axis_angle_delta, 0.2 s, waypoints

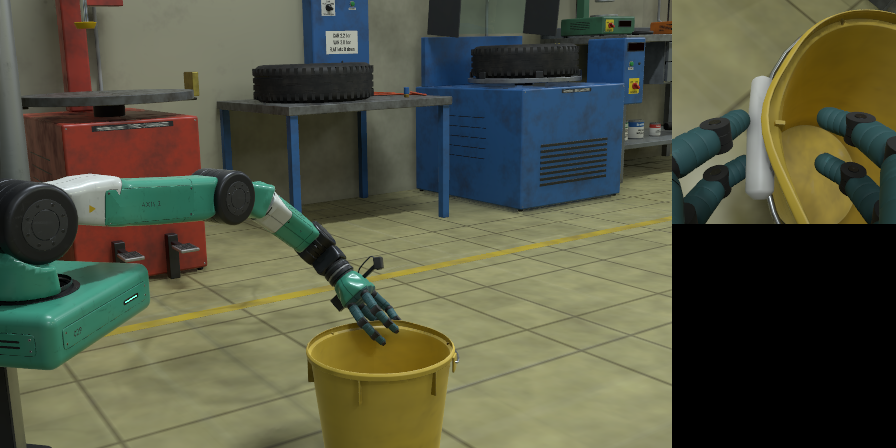R 499 534 243, 70 -27 -66, -9 -95 30, 45, tips 18 -30 147, 18 31 147, -18 30 146, -18 -30 146. Camera 761 -955 794, -24 95 -21, 97 23 -3

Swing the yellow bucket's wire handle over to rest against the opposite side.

position: 0.1 0.9 0.9; gripper: 10.1; thumb: 0.0 -3.3 -0.1; index: 0.0 3.0 0.0; middle: 0.0 3.0 0.0; ring: 0.0 -3.1 0.1
